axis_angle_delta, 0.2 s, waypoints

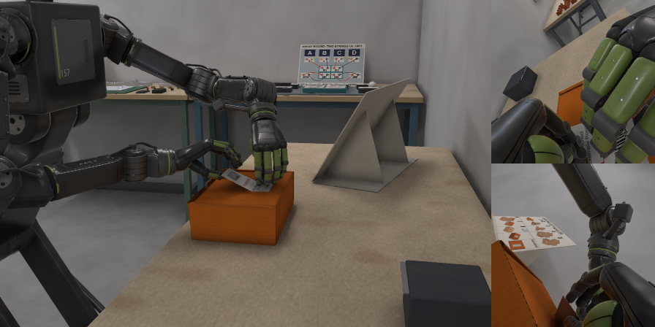R 471 -5 108, 74 29 -61, 35 61 71, 17, tips 12 43 123, 22 74 126, 5 76 124, -13 73 122, -27 69 109. L 550 -4 96, 4 -9 -100, -34 93 -9, 0, tips 15 -58 118, 22 -46 123, 5 -48 124, -13 -51 122, -27 -53 109. Base. Camera 808 -1113 434, -25 93 -25, 97 25 -2

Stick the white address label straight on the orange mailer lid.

right position: -1.1 0.0 0.1; rotation: 0.57 -0.52 0.64 0.1; gripper: 1.5; thumb: 0.1 0.2 -0.1; index: 0.1 0.0 0.0; middle: 0.0 0.0 0.0; ring: 0.0 0.0 0.0; little: -0.1 0.0 0.0
left position: -0.1 0.1 -0.3; rotation: 0.58 0.82 -0.01 0.3; thumb: 0.5 -1.8 -1.2; index: -0.3 1.4 -0.8; middle: 0.0 0.8 -0.4; ring: 0.0 0.0 0.0
base: 0.0 0.0 0.0
